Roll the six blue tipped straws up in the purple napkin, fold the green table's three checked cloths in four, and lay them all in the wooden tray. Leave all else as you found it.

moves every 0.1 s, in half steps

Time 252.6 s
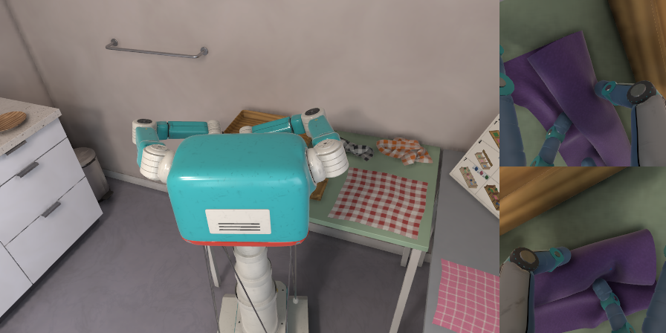C539 R491768600521587544493546412037t500475623i596500609m500525623r404500609e547700558 L455768617521587544507454588037t500525623i593500611m500475623r407500611e380700567

R501496498491500505500r498500498 L500496497492500504500i502500498r498500498
R501498498492500504500 L500498497491500505500i502500498r498500498
R501498498492500504500r498500498 L500496497489500504500r498500498
R500496497491502505500r497500497 L501496498490500503500r498500498
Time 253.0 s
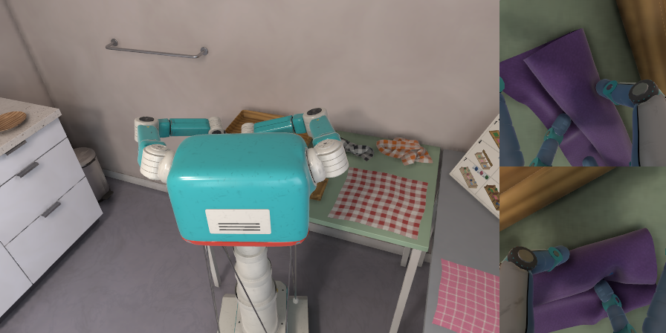C539 R491768600517591538492540409039t500474623i596500608m500527623r406500610e549700558 L455768617518591537509461592040t500526623i596500609m500473623r408500612e382699568

R501496498491500505500 L500496500492500504500r498500498
R501498498492500504500 L500496497492500504500r498500498
R501498498493500502500r498500498 L500498497493500502500r498500498
R498496499494500501500 L500498500495500504500
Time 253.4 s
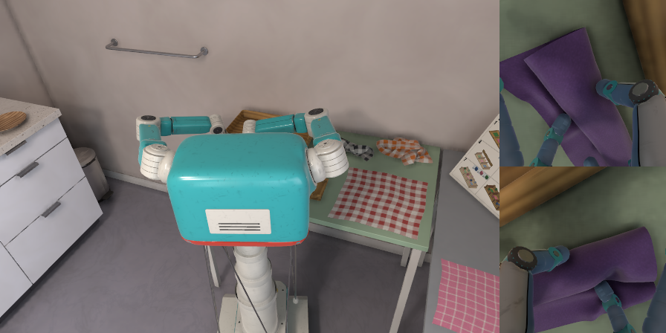C539 R492768600515593533491535407040t500474623i596500608m500527623r406500610e550700558 L455769616516593533509466593040t500526623i596500609m500473623r409500613e384698569

R498496499496500502500 L500496500496500502500
L500496497r496500497
L500496497500500500500
R500498497
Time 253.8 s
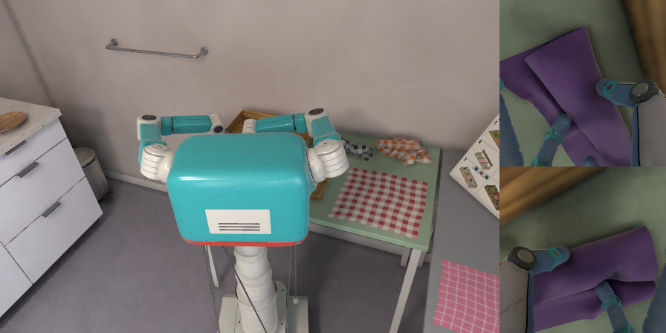C539 R491768600514594531490533406040t500474623i596500608m500527623r406500611e550700558 L455768616515594531510468594040t500526623i596500609m500473623r407500612e384698569

Lr497500497
Lr497500497
R500492497 L498492499r497500497
R500486497 L498486499
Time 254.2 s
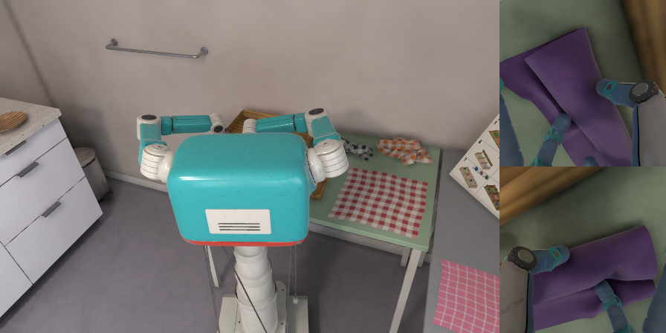C539 R491767600514594531490533406040t500474623i596500608m500527623r406500611e550700558 L455768616515594531510467594040t500526623i596500609m500473623r407500611e384698570

R500478497 L500480497
R500476497500502500500 L500476497499502502500
R500476497497504500500 L500476497
R501480498496504502500 L498480499496504502500
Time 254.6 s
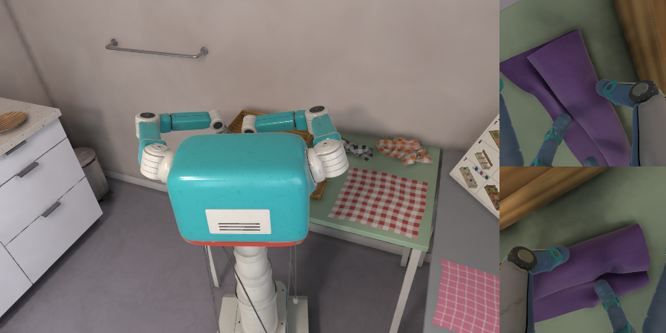C539 R491763599514594530489531406040t500474623i596500608m500527623r406500611e550698559 L455764616514594530511468594040t500526623i596500609m500473623r407500611e384695570

R503486500494504505500 L497484500494506505500
R503488500494504505500 L499488502492506507500
R503490500492506504500 L500490500492506504500
R504490498492506504500 L499490502492506504500
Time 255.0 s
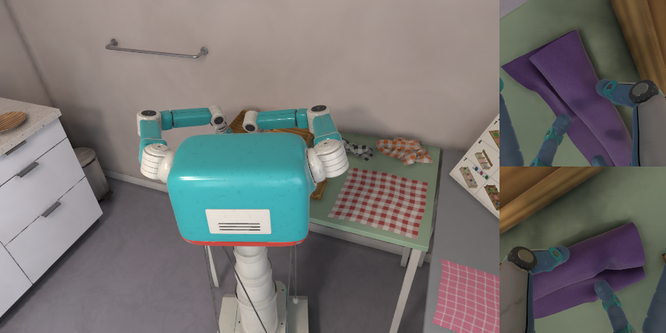C539 R492761599512596524484526405040t500474623i596500608m500527623r406500611e552697559 L455762617512596524517475595040t500526623i596500609m500473623r407500611e386693570

R504490498492506507500 L498488503494506505500
R504490501492506507500 L499488502494506505500
R503490500492506504500 L499490502491506505500
R503490500492506504500 L499490502491506505500
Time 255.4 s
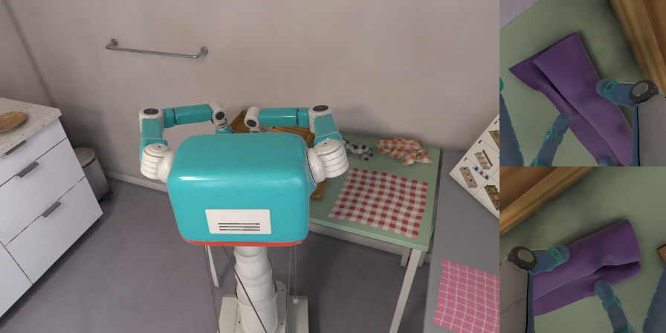C539 R493760599509598518479520404040t500474623i596500608m500527623r406500611e553697559 L454760617509598518521481596040t500526623i596500609m500473623r407500611e388692571

R504492498494506505500 L499488502494504505500
R504492498495506504500 L499490502496504505500
R501492498495504504500 L500492500496504502500
L498494499496502502500
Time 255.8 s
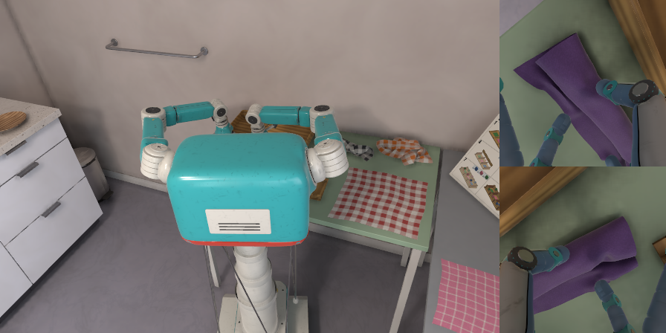C539 R493758599506599513475514404040t500474623i596500608m500527623r406500611e554697559 L454759618507599513525486596040t500526623i596500609m500473623r407500611e390691572

R501496498499502502500
hold
hold
hold
R500498503t500504500m500496500 L502498504t500496500m500504500
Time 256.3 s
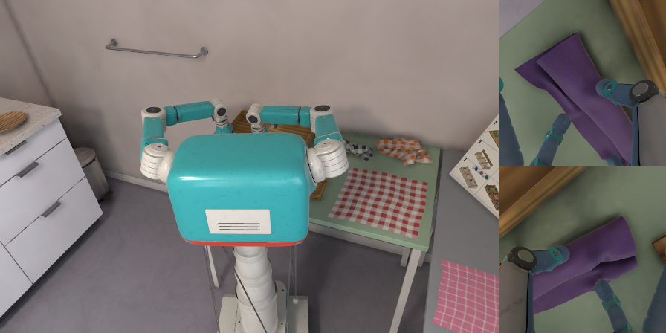C539 R493758599506599513474514404039t500474623i596500608m500527623r406500611e554697558 L454758618506599512525486596039t500526623i596500609m500473623r407500611e391691572

R499500507501498498500t500512500m500488500 L505498506503502500500t500488500m500512500
R500500510504498498500t500512500m500488500 L507500511504502498500m500512500
R500500513504500498500t500502499m500496499 L507500513504500498500t500497500m500503499r497500497
R501502518504500498500t500506497i498500502m500490495r499500499 L511502516504500498500t500494498i498500502m500509496r498500498
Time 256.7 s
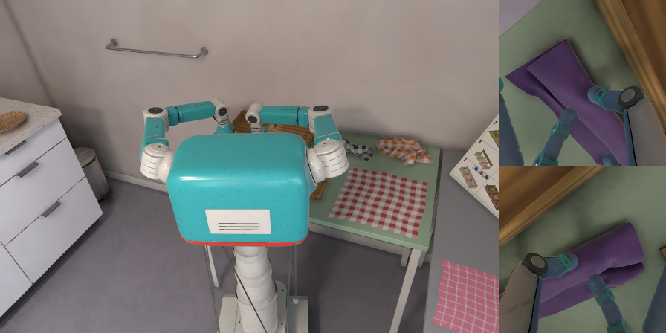C539 R493759602507599514475516405019t500484623i596500608m500517623r406500611e553697559 L455759620507599514526484595020t500516623i596500609m500483623r407500611e393692572

R501502518504500498500t500502499i500500501m500497499r497500498 L512502517506500499500t500499499i501500500m500503499r497500497
R500506513504500498500t500507498i498500502m500491497r499500499 L510508513t500494498i498500502m500509497r498500498
R500510510t500509496i495500504m500487494r501500501 L507512508503500500500t500491496i496500503m500513494r501500500
R499512504503500500500t500511494i494500505m500485491r505500504 L503514502t500489494i494500505m500515491r503500502
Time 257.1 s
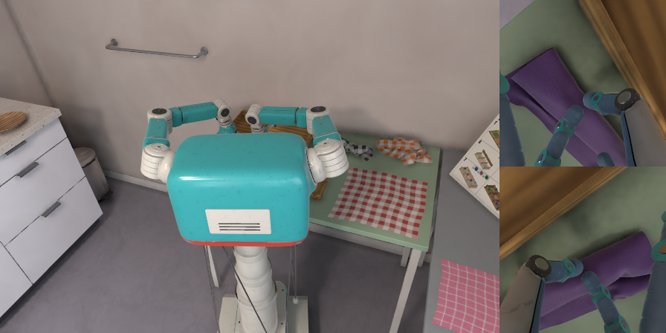C539 R494761606508598517475518405000t500493619i591500613m500505618r406500611e550698559 L458762624508598517526482595000t500508620i593500612m500495618r410500614e396694573

R500514500t500497503i504500497m500505504r498500498 L500514500501500498500t500504502i502500498m500495503r495500496
R501512498t500495503i506500495m500506504r498500498 L498512499t500502501i502500498m500498502r494500495
R501506498t500495504i507500494m500508505r496500496 L498508499t500505504i504500496m500492506r492500494
R500502497i503500497 Lt500499500i502500499m500500501r497500497
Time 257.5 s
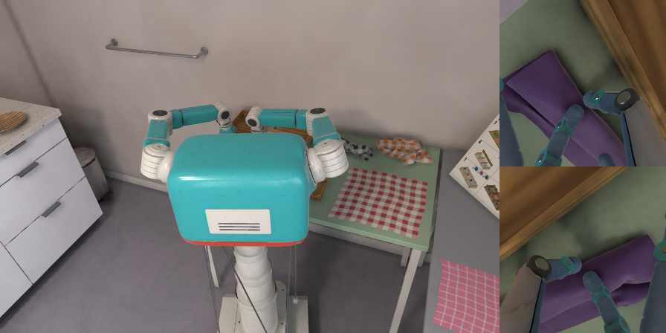C539 R494764606508598517475519405009t500488623i594500610m500510622r405500609e550700558 L458765624508598517526481595007t500511622i595500610m500491621r405500610e396695573

Ri503500497 Lt500502502i502500498m500495503r498500498
Lr498500498
hold
hold
R500498500 L501500498r497500497
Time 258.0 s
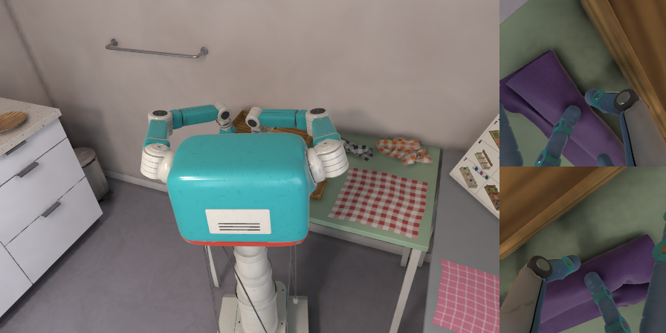C539 R494764606508598517475519405011t500488623i594500611m500512623r404500608e550700558 L458765624508598517526481595012t500512623i596500608m500487623r406500610e396696573

R500502500 L501502498
R500504497 L500504497
R500502497 L498502499r497500497
R500500497 L500500497
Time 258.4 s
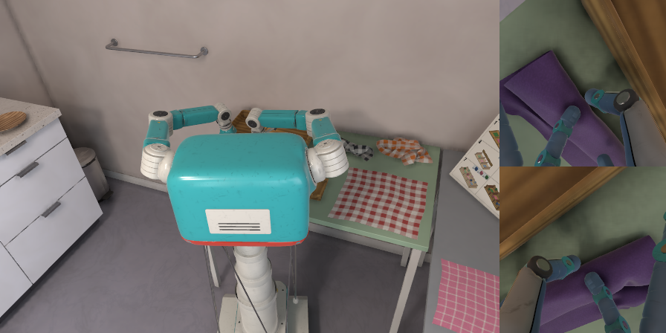C539 R494765606508598517475519405011t500488623i594500611m500512623r404500608e550701558 L458766624508598517526481595012t500513623i596500608m500487623r406500610e396696573

L501500498
hold
R500498500
L500498497
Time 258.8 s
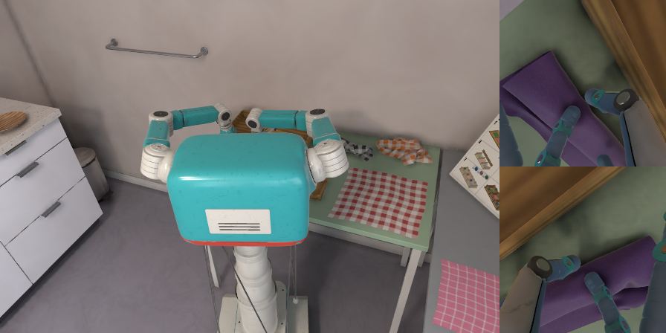C539 R494766606508598517475519405011t500488623i594500611m500512623r404500608e550701558 L458766624508598517526481595012t500513623i596500608m500487623r406500610e396696573

R500500497
hold
L498498499
R500498500
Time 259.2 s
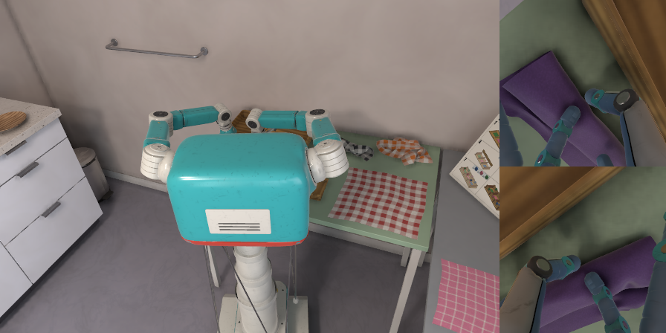C539 R494766606508598517475519405011t500488623i594500611m500512623r404500608e550701558 L458766624508598517526481595012t500513623i596500608m500487623r406500610e396697573

L500498497
L501498498
R500498497
L501498498
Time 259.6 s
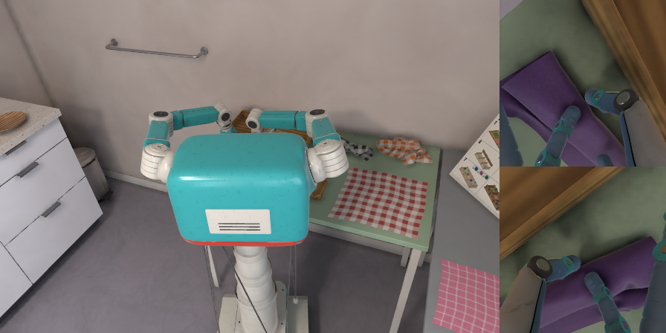C539 R494766606508598517475519405011t500488623i594500611m500512623r404500608e550701558 L458767624508598517526481595012t500513623i596500608m500487623r406500610e397697573

L500498497
hold
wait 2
R501500498 L501498498
R500500497 L500500497
